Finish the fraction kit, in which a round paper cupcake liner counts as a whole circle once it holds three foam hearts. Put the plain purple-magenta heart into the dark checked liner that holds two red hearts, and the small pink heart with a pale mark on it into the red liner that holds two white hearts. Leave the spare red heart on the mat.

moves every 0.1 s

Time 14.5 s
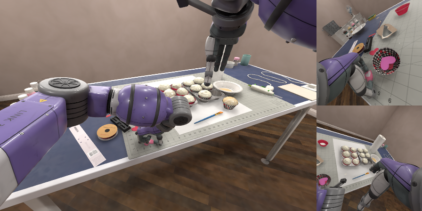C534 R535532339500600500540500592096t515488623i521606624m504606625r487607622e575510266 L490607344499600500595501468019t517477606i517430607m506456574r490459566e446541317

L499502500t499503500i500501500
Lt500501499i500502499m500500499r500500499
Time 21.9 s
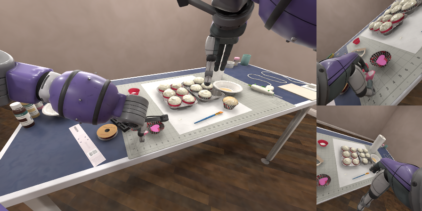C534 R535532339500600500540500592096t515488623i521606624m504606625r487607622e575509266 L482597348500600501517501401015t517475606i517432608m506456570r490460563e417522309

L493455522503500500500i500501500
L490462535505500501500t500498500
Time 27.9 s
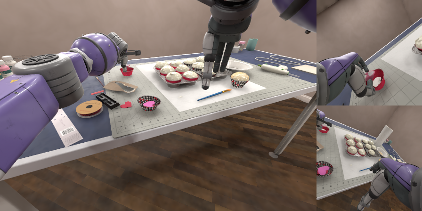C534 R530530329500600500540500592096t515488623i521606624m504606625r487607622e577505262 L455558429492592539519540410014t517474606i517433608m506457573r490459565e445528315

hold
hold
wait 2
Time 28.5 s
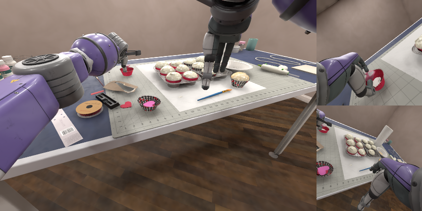C534 R530530329500600500540500592096t515488623i521606624m504606625r487607622e577505262 L455558429492592539519540410016t517475606i517432608m506457573r490459565e445528315

Lt499508501i499492500
Lt499507500i499493500m500500501
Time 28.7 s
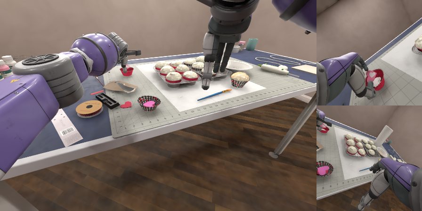C534 R530530329500600500540500592096t515488623i521606624m504606625r487607622e577505262 L455558429492592539519540410024t516480607i517426608m506457574r490460566e445528315

Lt499504500
hold
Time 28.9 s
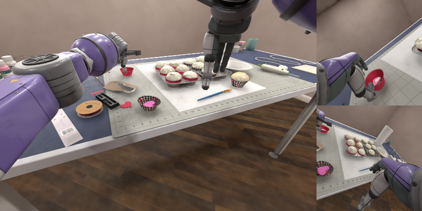C534 R530530329500600500540500591096t515488623i521606624m504606625r487607622e577505262 L455558429492592539519540410027t516483607i516424608m506457574r490460566e445528315

hold
hold
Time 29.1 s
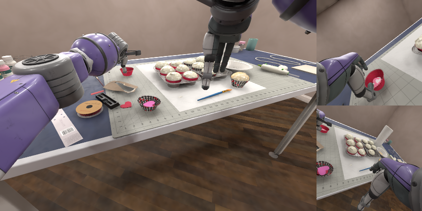C534 R530530329500600500540500591096t515488623i521606624m504606625r487607622e577505262 L455558429492592539519540410027t516483607i516424608m506457574r490460566e445528315

hold
hold
L500496500
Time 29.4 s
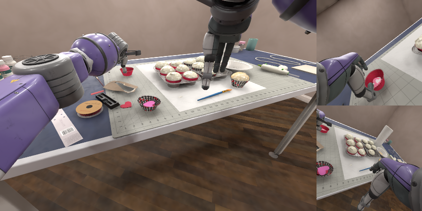C534 R530530329500600500540500591096t515488623i521606624m504606625r487607622e577505262 L455558429492592539519540410027t516483607i516424608m506457574r490460566e445528315

L500490499
L500479494
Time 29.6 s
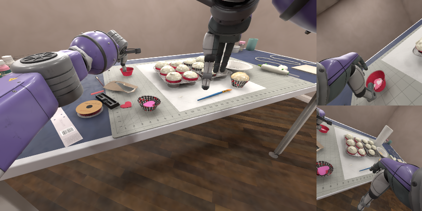C534 R530530329500600500540500591096t515488623i521606624m504606625r487607622e577505262 L455555429492592539518540410027t516483607i516424608m506457574r490460566e445527315

L499469487
L498467476
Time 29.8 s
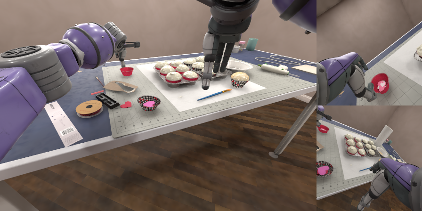C534 R530530329500600500540500592096t515488623i521606624m504606625r487607622e577505262 L455548425492592539519540410027t516483607i516424608m506457574r490460566e440524314

L499471466
L498477463
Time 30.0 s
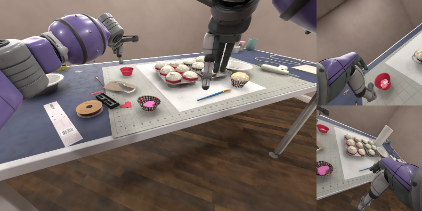C534 R530530329500600500540500592096t515488623i521606624m504606625r487607622e577505262 L455542418492591540519540410027t516483607i516424608m506457574r490460566e429521312

L498481467499500500500
L499486476
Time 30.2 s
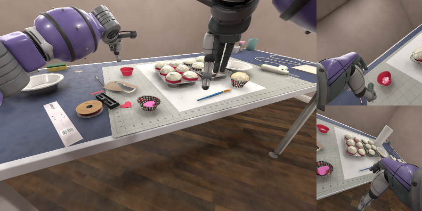C534 R530530329500600500540500592096t515488623i521606624m504606625r487607622e577505262 L454538411492591540519540410027t516483607i516424608m506457574r490460566e422519309

L500491485
L500496492
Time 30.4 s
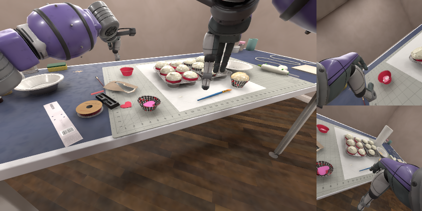C534 R530530329500600500540500591096t515488623i521606624m504606625r487607622e577505262 L454537409492592539519540410027t516483607i516424608m506457574r490460566e419518308

hold
hold
